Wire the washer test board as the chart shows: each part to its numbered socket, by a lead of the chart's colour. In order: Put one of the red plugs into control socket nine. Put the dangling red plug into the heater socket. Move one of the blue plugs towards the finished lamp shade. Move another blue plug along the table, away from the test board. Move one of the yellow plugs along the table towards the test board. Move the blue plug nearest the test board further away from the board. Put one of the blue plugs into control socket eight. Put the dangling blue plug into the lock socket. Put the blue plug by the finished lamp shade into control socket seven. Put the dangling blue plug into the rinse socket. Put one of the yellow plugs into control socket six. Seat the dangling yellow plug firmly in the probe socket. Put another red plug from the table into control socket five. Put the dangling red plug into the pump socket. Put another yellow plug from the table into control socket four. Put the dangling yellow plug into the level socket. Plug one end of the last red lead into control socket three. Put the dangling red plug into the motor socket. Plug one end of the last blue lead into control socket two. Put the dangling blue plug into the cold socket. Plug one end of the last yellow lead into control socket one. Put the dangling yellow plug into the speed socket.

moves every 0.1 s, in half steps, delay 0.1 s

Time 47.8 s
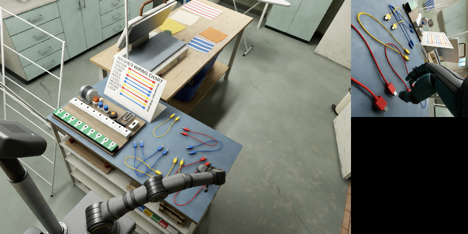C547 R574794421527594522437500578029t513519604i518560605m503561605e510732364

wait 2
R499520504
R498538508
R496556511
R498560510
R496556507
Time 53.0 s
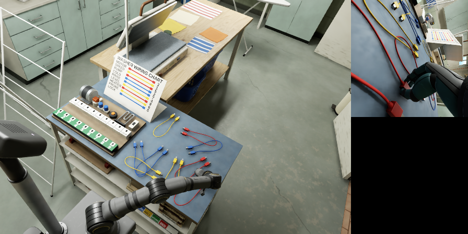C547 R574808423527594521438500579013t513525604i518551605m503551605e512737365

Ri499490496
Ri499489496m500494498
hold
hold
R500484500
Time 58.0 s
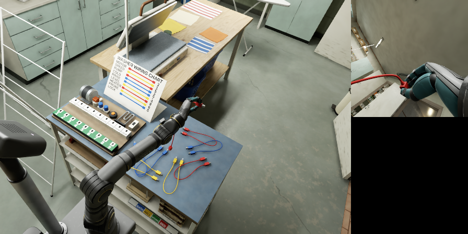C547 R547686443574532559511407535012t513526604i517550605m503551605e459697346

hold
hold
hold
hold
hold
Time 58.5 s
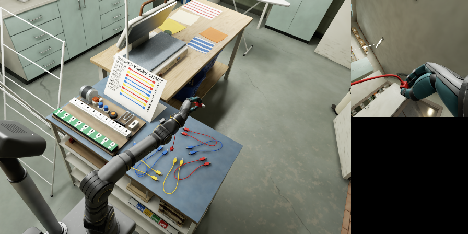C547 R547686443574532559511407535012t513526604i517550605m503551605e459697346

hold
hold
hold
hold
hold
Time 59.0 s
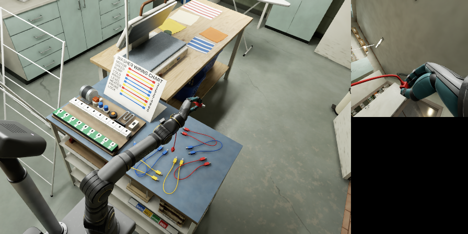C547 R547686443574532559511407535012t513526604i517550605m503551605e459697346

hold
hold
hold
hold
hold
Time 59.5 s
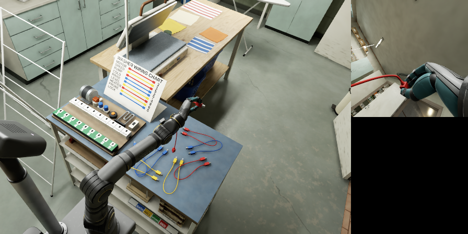C547 R547686443574532559511407535012t513526604i517550605m503551605e459697346

hold
Ri500490496m501494497
hold
hold
hold
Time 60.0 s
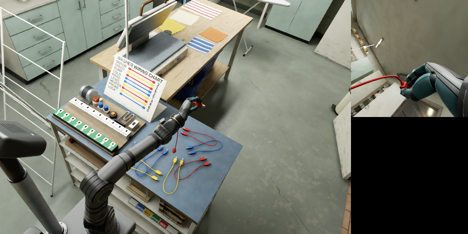C547 R547686443574532559511407535012t513526604i518550605m504551605e459697346

hold
hold
hold
hold
hold
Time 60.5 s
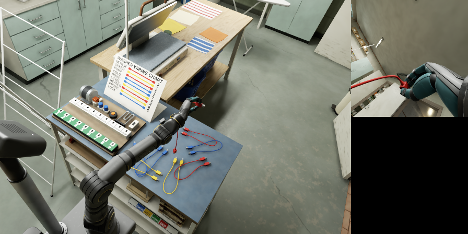C547 R547686443574532559511407535012t513526604i518550605m504551605e459697346

hold
hold
hold
hold
Rt502517494i499491497
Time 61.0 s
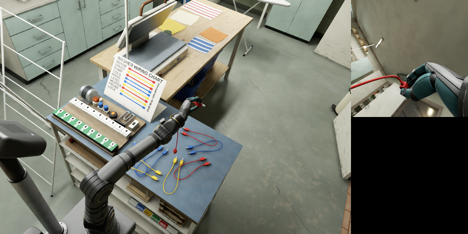C547 R547686443574532559511407535012t513526604i518550605m504551605e459697346

hold
hold
hold
hold
hold
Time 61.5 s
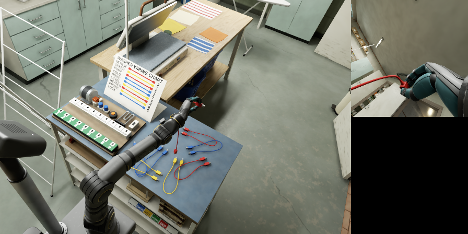C547 R547686443574532559511407535012t513526604i518550605m504551605e459697346

hold
hold
hold
hold
hold
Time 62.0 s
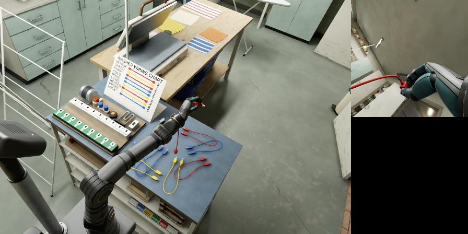C547 R547686443574532559511407535012t513526604i518551605m504551605e459697346

B499502500
B495510501
B488524501
B481536501
B478542501
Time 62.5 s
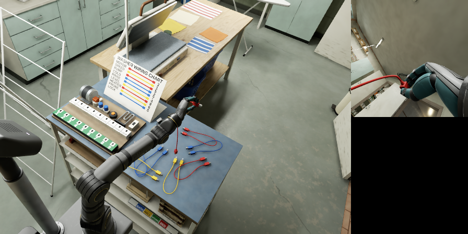C547 R542686444574532559512407535012t513526604i518551605m504551605e455697346

B479539501
B485528500
hold
hold
hold
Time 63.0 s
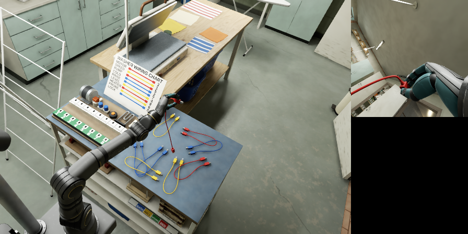C547 R524685445574531559511407535012t513526604i518551605m504551605e437697348

hold
hold
hold
hold
hold
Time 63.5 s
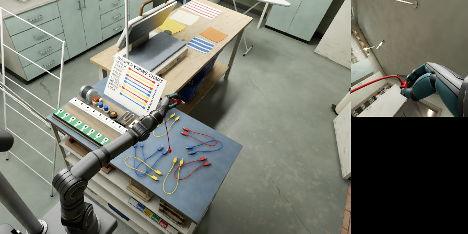C547 R525686445574532559511407535012t513526604i518551605m504551605e437697348

hold
hold
hold
hold
hold
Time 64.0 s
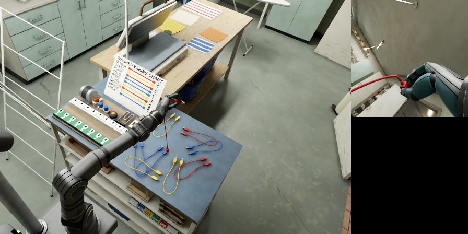C547 R525686445574532559511407535012t513526604i518551605m504551605e437697348

hold
hold
hold
hold
hold
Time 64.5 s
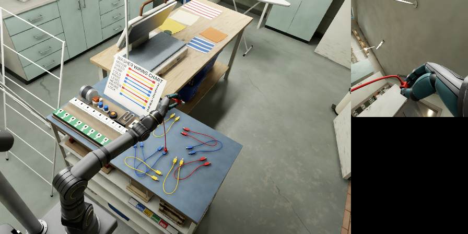C547 R525686445574532559511407535012t513526604i518551605m504551605e438697348

hold
hold
hold
hold
hold
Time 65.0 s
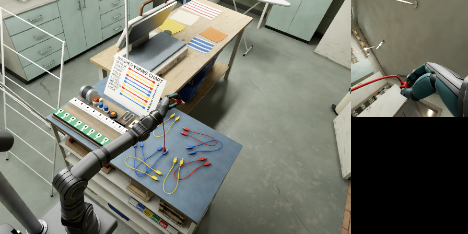C547 R525686445574532559511407535012t513526604i518551605m504551605e438697348

hold
R482504497515498507500
R463508493530496512500
R437512488547496521500
R420516482558496526500
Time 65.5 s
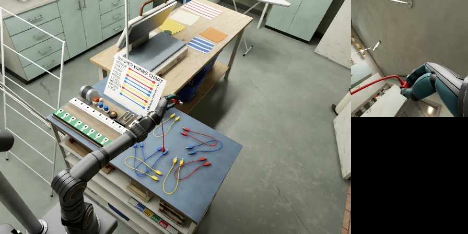C547 R521686445572529563514405527012t513526604i518551605m504551605e437697346

R405520475563498531500
R394526469566500535500
R385528461565504541500
R377532453565504545500
R372534446562506549500
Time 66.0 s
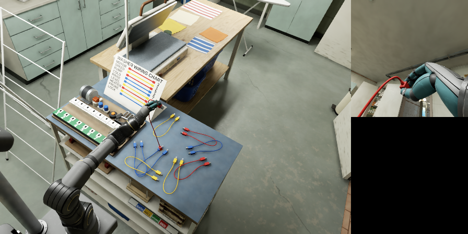C547 R501690440567514573536408484012t513526604i518551605m504551605e434698336

R367538441557504550500
R363544439552504555500
R362550436550502559500
R363560439543500561500
R368574444536498564500t503516494m500494498e521504488
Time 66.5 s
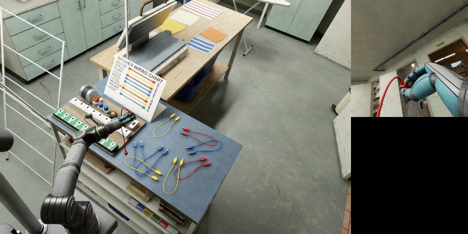C547 R473698428564508576564439453012t513526604i518551605m504551605e434700327

R379590452528498565500
R387604462520498565500
R399616474512500563500
R412626483505500558500
R434630495501502549500
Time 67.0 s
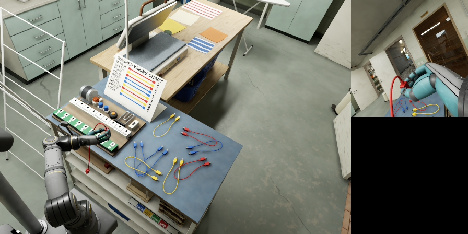C547 R449718419557521579582481446012t514527604i518551605m503551605e437700327

R455632503499502536500
R479632514497502524500
R498630522
R513628529
R519622536499500504500
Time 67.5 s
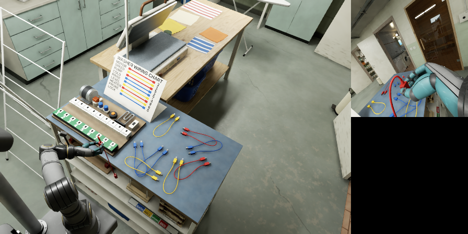C547 R442745421553532579584497445012t514527604i518551605m503551605e433698338

R522616545
R523608551
R523598558
R520588563
R517570571
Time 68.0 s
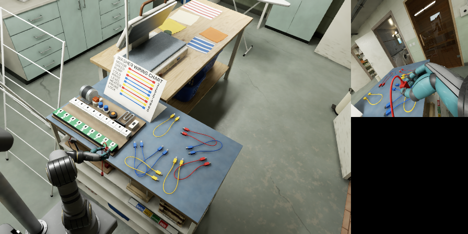C547 R446767430553532578583498445012t514527604i518551605m503551605e427698359

R514556576t501516495i499489496
R509540581
R508532583
R504526582
R501524580
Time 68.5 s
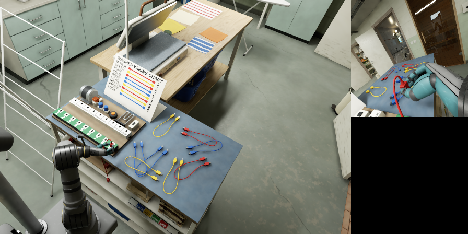C547 R448778446553533578583498445012t513526604i517551605m503551605e424705377

R496520573
R492518562
R488516549
R487512534
R490508520e485514513
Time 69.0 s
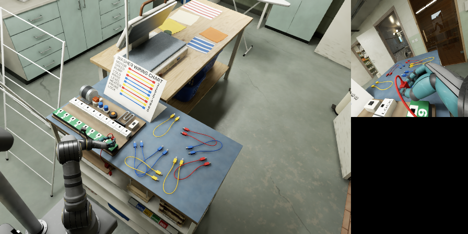C547 R446782459553533578583498445012t513526604i517551605m503551605e423712388

R494504511e489508506
hold
hold
Rt500516494
R502498498
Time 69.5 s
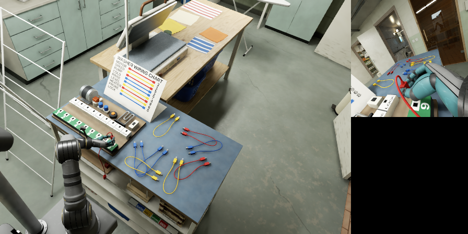C547 R445783462552533579584498445012t513526604i517551605m503551605e421714389

hold
hold
hold
hold
hold
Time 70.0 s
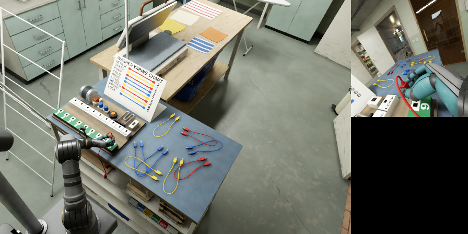C547 R445783461552533579584498445012t513527604i517551605m503551605e421714389

hold
hold
hold
hold
hold
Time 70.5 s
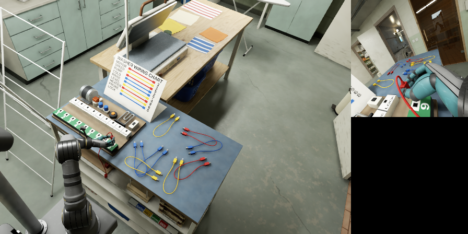C547 R445783461552533579584498445012t513527604i517551605m503551605e421714389

hold
hold
hold
hold
hold
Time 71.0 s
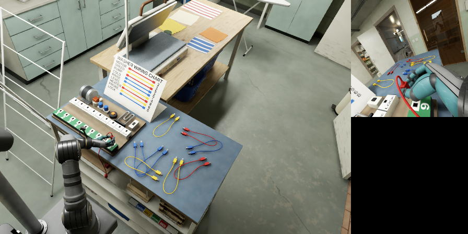C547 R445783461552533579584498445012t513527604i517551605m503551605e421714389

hold
R500510500498500498500
R500522500
R500532500497502495500
R500534500
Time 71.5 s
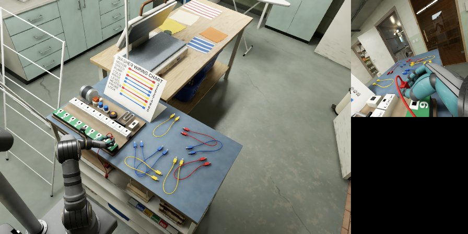C547 R445785461553533578584497445012t513527604i517551605m503551605e421715390

R500532500
R500526498
R502520498
R502514498
R502510500
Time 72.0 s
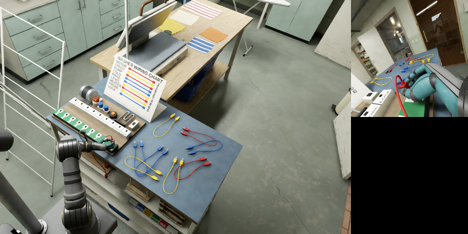C547 R445791461554533578583495445012t513527604i517551605m503551605e419719394

R502508500
hold
hold
hold
hold
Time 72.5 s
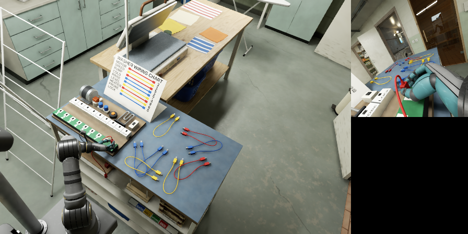C547 R444792461554533578583495445012t513527604i517551605m503551605e419720395

hold
R502506500t502520493i500486495m500492497
R502514502t504530485i500479490m501488494
R500518502t505533483i500477489m501487494
R499522504t504533483
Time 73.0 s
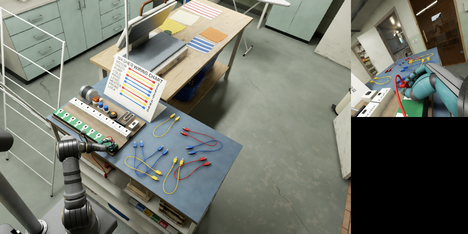C547 R444793461554533578583495444011t513527604i517551605m504551605e419720395

R499522504i500476488m500486493
R499524506
R496522507
R496516507
R499514506
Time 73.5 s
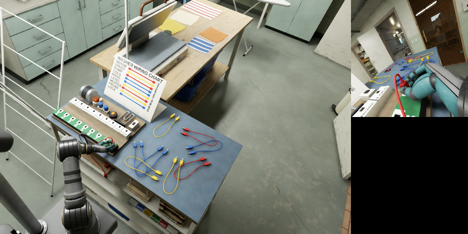C547 R444795461554532578583495444010t515528604i517551605m504551605e418723397

R502512502
R502508502
R502504502
R502498500
R504494501
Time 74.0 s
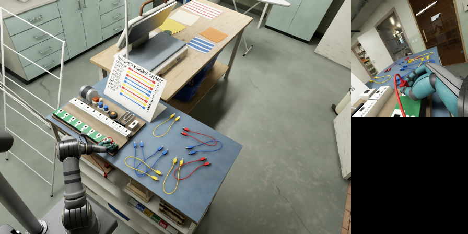C547 R444795461554532578583495444010t515528604i517551605m504551605e418723396

hold
hold
hold
Rt503526488i500481492m500490495
Rt501509497i500493498m500496499
Rt500499500i498501500m500501500
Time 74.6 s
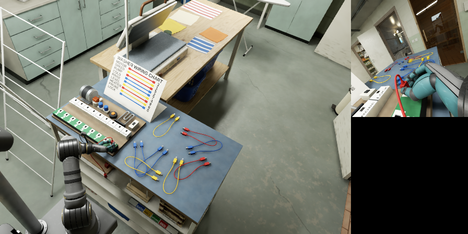C547 R444795461554533578583495445011t514528604i519551605m503551605e419722396

Ri496502500
R502498500t500499500i499502500m500502500
Rt500499500i499502500m500502500
Rt500495500i499505500m500506500
R502500498t500492500i500507500m500507500
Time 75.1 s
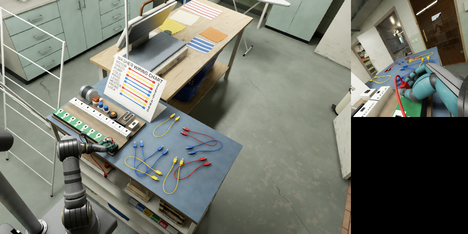C547 R444794462554533578583495445016t513525604i517554606m503554606e419722396

Rt500494500
hold
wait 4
R500498498
R496492491
R491482482
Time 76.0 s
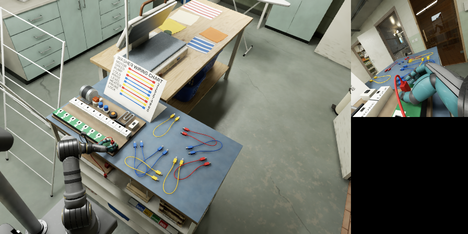C547 R445795461554533578583495445030t513518604i517561606m503561606e419722396

R485468473
R480456466
R474444458
R467440449
R456448432
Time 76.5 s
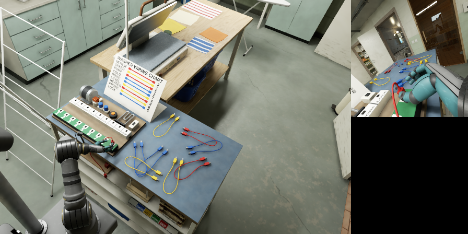C547 R441788456553533578583495445030t513518604i517561606m503561606e419716391

R446466420498502502500
R445500418495504503500
R448536425492506509500
R458580443487508512500
R468616463482510517500
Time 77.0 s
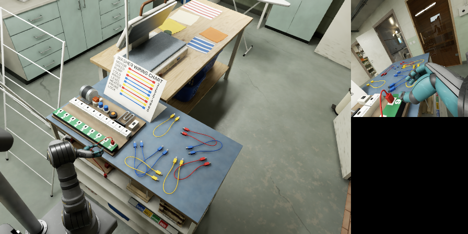C547 R431784442554535577583496444030t513518604i517561606m503561606e417711383

R478642477480510519500
R483656484480508519500
R483660484482506517500
R483662482485502513500
R483662480487498512500
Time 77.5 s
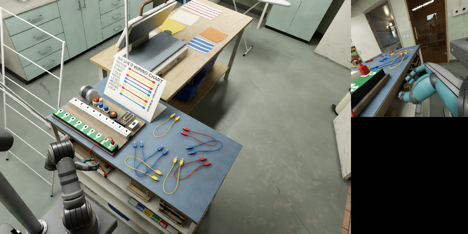C547 R425811436553550568580498439030t513518604i517561606m503561606e411724395

R484660477490494510500
R484654477490490510500
R485644475492488511500
R488620477492486509500
R492594480495488507500
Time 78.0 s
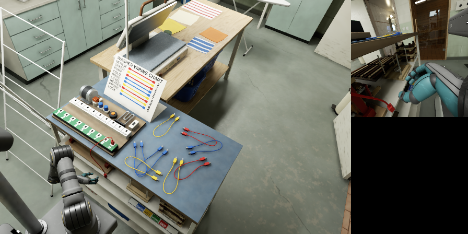C547 R421843432548558566582499442030t513518604i517561606m503561606e404747403

R494562487
R496540491497494504500
R499520496
R500510498
R500504498500500502500
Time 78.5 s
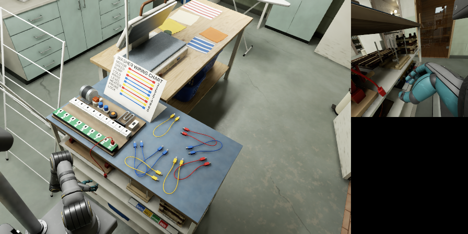C547 R419857429542561567585499447030t513518604i517561606m503561606e401757404

hold
hold
R502498500
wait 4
R502498498
hold
hold
hold
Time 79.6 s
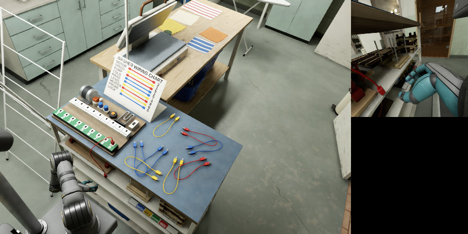C547 R419858429542562567585500447030t513518604i517561606m503561606e401757404

R509506508494490511500t500497501i500503500m500503500
R515514517488480522500t500496501i500504500m500504500
R523520527481468535500t500496500
R527522530477460542500
R529520528475452544500
